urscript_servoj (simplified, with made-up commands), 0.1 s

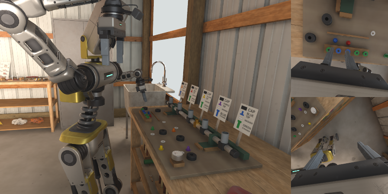R joints 17 137 17 109 -33 103 -154, 256 -312 467, 0 0 -100, 0 -100 0, 110. L joints 118 140 -108 133 71 -89 14, 195 493 138, 26 10 -96, 34 -94 0, 35. Torso joints 473. Base. Camera 482 -898 499, -19 95 -23, 98 21 2
right: servoj([0.3037, 2.3865, 0.2966, 1.8956, -0.5829, 1.8044, -2.6948])
right: rq_move(0)
left: servoj([2.0509, 2.4359, -1.8868, 2.3225, 1.2377, -1.5457, 0.2476])
left: rq_move(173)
set_torso([0.473])
set_base([0.000, 0.000, 0.0000])

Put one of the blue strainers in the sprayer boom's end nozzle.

left: servoj([2.0156, 2.3501, -2.0144, 2.2555, 1.2128, -1.5479, 0.3490])
set_base([0.000, 0.000, 0.0005])
